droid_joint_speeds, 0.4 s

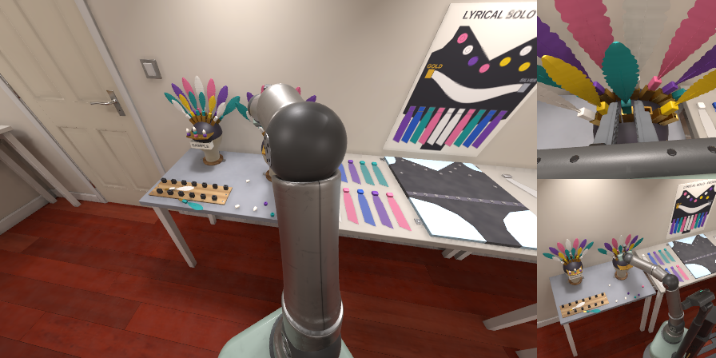R joints 5 14 -11 94 -46 28 51, 646 -238 305, 62 -55 -56, -59 -80 13, 19. Torso joints 330. Base. Head -27 40. Camera 8 111 612, 68 -35 -64, -45 -89 0

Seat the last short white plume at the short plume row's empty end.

[-0.07, -0.14, 0.09, 0.02, 0.21, 0.19, 0.01, 0.83, 0.000, 0.000, 0.000, 0.000, 0.00, 0.00]
